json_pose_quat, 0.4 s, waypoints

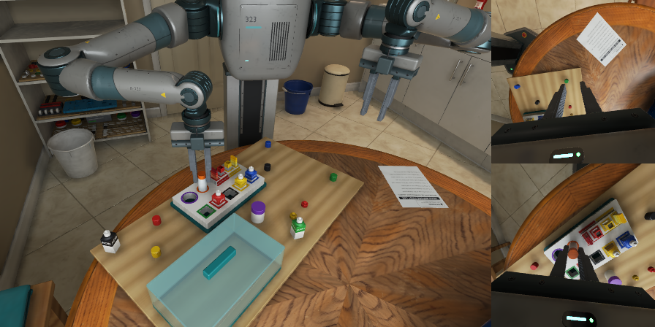R 496 -251 846, 0 1 -100, 9 100 1, 24. L 481 225 1010, 0 0 -100, 77 64 0, 36. Camera 1129 -252 1382, -78 15 -61, 17 99 3
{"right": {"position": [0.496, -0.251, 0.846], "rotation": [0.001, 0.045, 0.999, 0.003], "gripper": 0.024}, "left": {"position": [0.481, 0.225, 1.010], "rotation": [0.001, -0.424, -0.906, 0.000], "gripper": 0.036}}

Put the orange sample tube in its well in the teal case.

{"right": {"position": [0.496, -0.251, 0.837], "rotation": [0.002, 0.045, 0.999, 0.003], "gripper": 0.014}}
